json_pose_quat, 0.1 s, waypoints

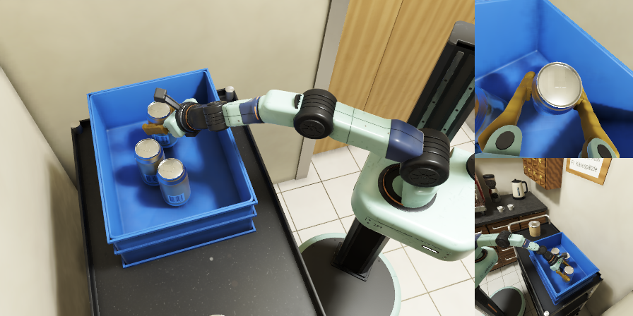R 123 -576 944, -9 -80 -59, -99 11 0, 62. Camera 624 -89 1754, -50 -27 -82, -47 88 -1
{"arm": {"position": [0.123, -0.576, 0.944], "rotation": [0.338, 0.594, -0.665, 0.300], "gripper": 0.062}}

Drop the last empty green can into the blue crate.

{"arm": {"position": [0.122, -0.577, 0.939], "rotation": [0.338, 0.594, -0.665, 0.301], "gripper": 0.081}}
